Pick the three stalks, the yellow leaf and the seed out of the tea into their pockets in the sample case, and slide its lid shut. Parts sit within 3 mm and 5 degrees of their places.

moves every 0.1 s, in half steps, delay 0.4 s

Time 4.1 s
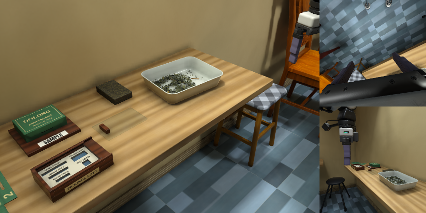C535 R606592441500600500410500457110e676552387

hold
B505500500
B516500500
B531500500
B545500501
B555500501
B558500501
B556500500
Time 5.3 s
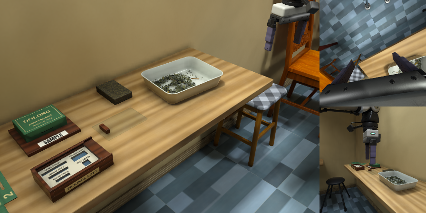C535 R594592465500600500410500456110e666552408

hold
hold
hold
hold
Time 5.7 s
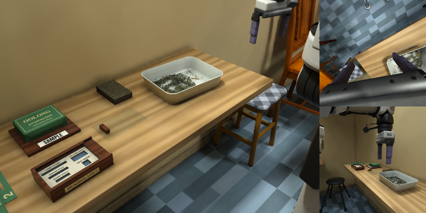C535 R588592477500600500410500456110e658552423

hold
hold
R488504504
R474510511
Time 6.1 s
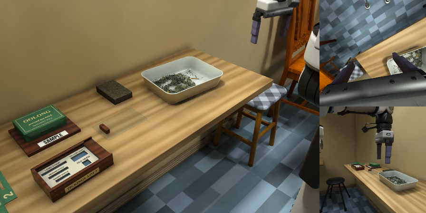C535 R588592477500600500410500456110e659552423

R453518518
R435524526
R412532536
R397536541
R389540543
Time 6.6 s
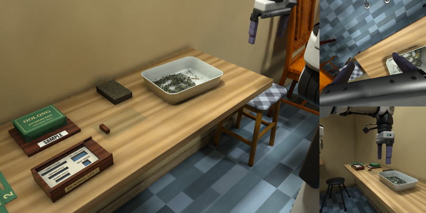C535 R586592478500600500410500456110e657552425

R389542546
R390540545
R396538542
R408534536
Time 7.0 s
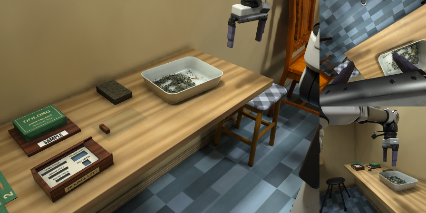C535 R569599484500600499410500456110e645553438

R419530532
R437522527
R451518522
R466512513
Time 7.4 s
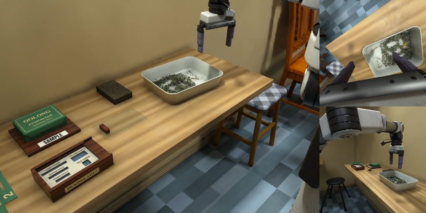C535 R546607493501600499410500456110e626556453

R479508507
R491502505
R496502502
hold
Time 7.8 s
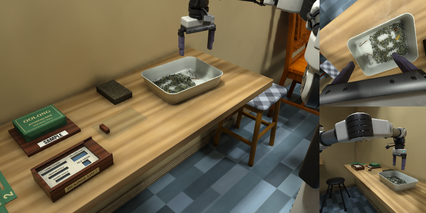C535 R532612499500600499410500456110e612559458

R500500500
hold
hold
hold
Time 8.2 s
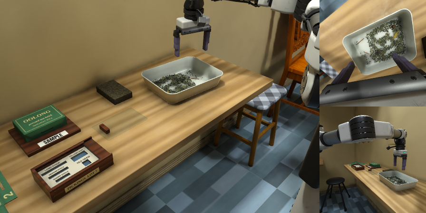C535 R529613500500600500410500456110e609559459

R504502500499506498460
R510504502496514497460
R520510503492528498460
R529514503489540497460
R534522504485550497460
R536526503483558498460
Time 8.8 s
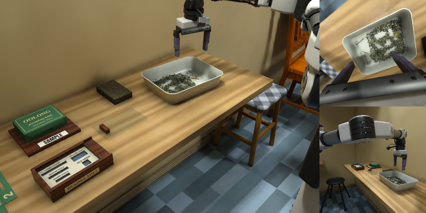C535 R529613500500600499409500458110e609559459

R533534503482564501460
R528538501480564501460
R522540502480562504466
R514540501483558507500
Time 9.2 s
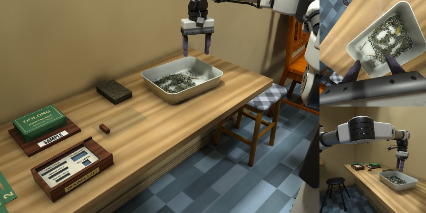C535 R534616501502600491401500483070e611561459

R510538502486552508500
R504536500488546507500
R500536500491534505500
R498536501495522503500
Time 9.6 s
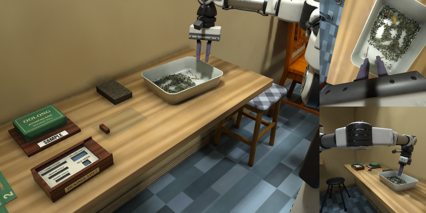C535 R540624501494597478404500529014e615567458

R500528500497512504500
R500520500
R500510500
R500506500
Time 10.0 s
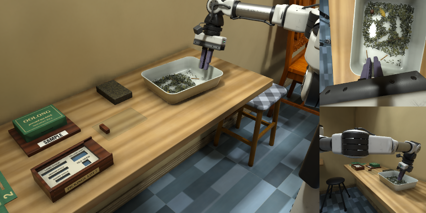C535 R541632501481595473419500559008e620573457

R500502500
hold
hold
R501504488
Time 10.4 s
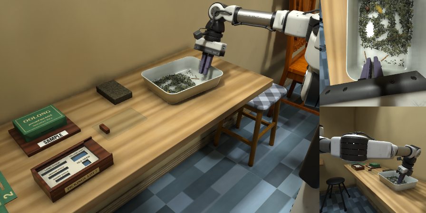C535 R541636502478594473423500563008e621576456

R503508476
R505516463
R507520458500502500500
R505522468
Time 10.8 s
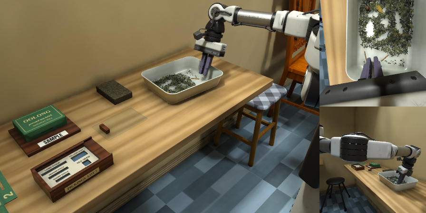C535 R541637501478594473423500563008e621577456

R503520485
R500518496
R500516500
R501512502
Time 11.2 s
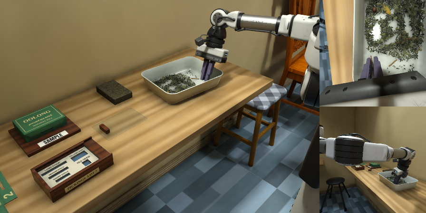C535 R542640494478594474423500564008e626578454

R504510503
R506508506
R507504510
R508502511
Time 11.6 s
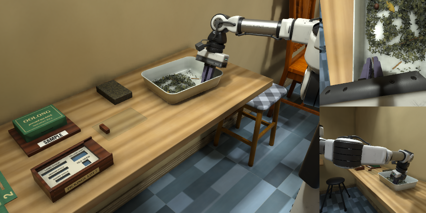C535 R543644493478594474423500564008e627580453

R509502509
R506504506
hold
hold
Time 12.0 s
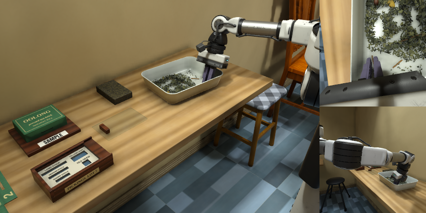C535 R544645494478594474423500564008e627581453

hold
hold
hold
hold
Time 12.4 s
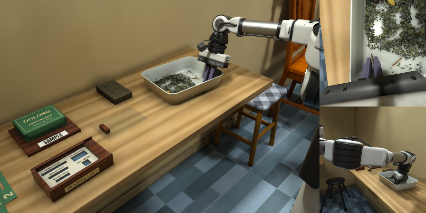C535 R544645495478594474423500564008e627581453

R500504500499500498497
hold
hold
hold
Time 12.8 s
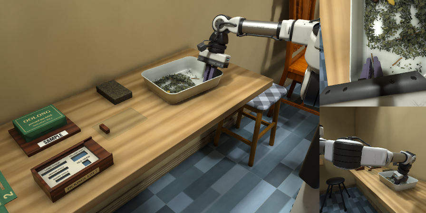C535 R545645495478594474423500564008e627581453

hold
hold
hold
hold
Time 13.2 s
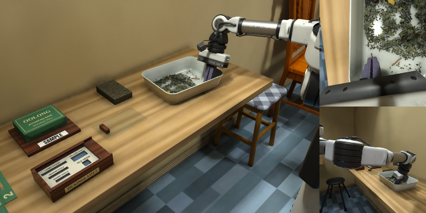C535 R545645495479594473423501564003e627581454

hold
R500492500
R500478500
R499452498
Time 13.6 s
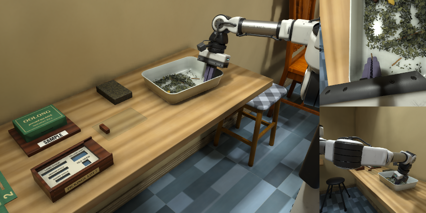C535 R545645495479594473423501564003e627581454

R494430494
R479414477502500499500
R458414455504502498500
R434440431504502498500
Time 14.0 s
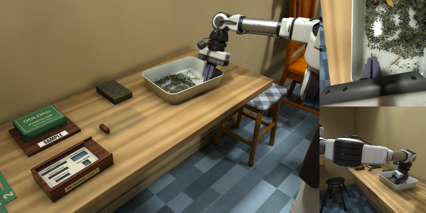C535 R545642495479594473423501564003e627580454

R417472413504502498500
R410494403503502496500e461476516
R409500401503502496500
R409500401503502496500
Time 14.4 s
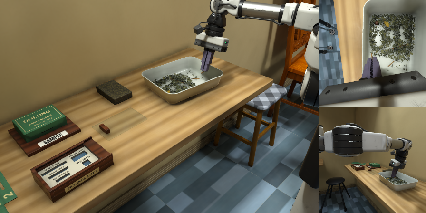C535 R539625489479595476424500565003e627571454

R411500402504502498500
R411500402504502498500
R410500403504502498500
R410500403504502495500
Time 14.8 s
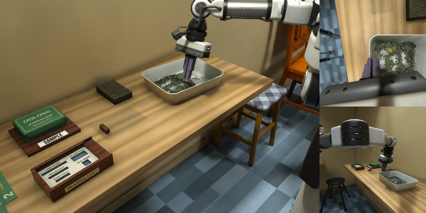C535 R520623468482596478425501566003e620565457

R410500403504502495500
R409500401504504498500
R410500403504504498500
R411500402503502496500
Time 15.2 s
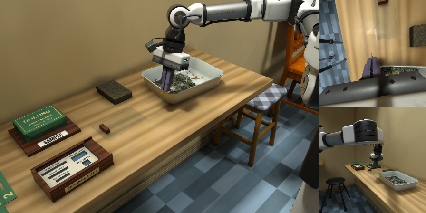C535 R501624447484597481426500567003e604562461

R410500403503502496500
R410500403505502497500
R410500403505502497500
R411500402504502498500
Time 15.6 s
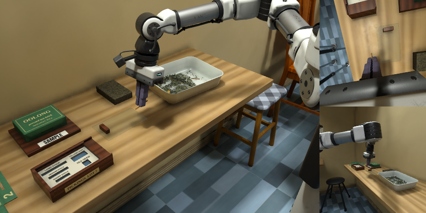C535 R483624427487598485427501569003e580558462

R410500403504502498500
R410500408504502498500
R412500411504502498500
R418502424504502498500
